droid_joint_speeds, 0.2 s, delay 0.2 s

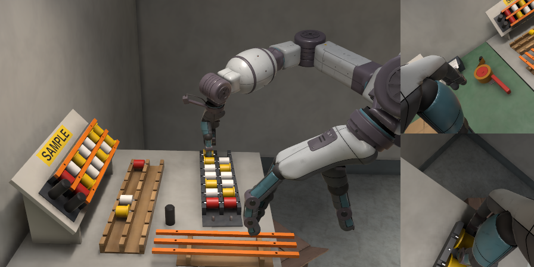R joints 142 65 -116 109 85 -89 130, 678 -391 38, -3 40 -92, 3 -92 -40, 13, tips 22 35 153, 23 83 155, 9 56 78. L joints 91 82 -16 130 88 -99 42, 520 398 335, 0 0 -100, -100 0 0, 119, tips 22 14 152, 30 -130 154, 6 -130 154. Torso joints 349. Base. Camera 654 929 726, 4 -91 -42, -100 -4 0

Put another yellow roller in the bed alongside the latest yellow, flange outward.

[-0.01, 0.00, 0.00, -0.01, 0.00, 0.01, 0.00, 0.87, -0.006, -0.009, 0.001, 0.000, 0.000, 0.000, 0.000, 0.000, 0.000, 0.00, 0.00, 0.00, 0.00, 0.00, 0.00, 0.00, 0.00, 0.000, 0.000, 0.000, 0.000, 0.000, 0.000, 0.000, 0.000, 0.000, 0.000, 0.000, 0.000, 0.00]
